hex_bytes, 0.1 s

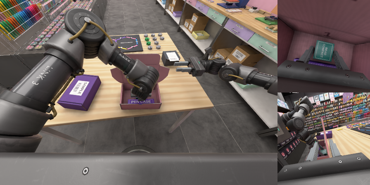R 210 350 427, -100 0 -3, -3 0 100, 36. L 10 530 366, -2 88 48, 100 0 3, 65. Base. Head 0 54. Camera 551, 0 81 59, 100 0 0

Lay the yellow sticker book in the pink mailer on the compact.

800800800800800800AD08647D874F800800800680800800800800800
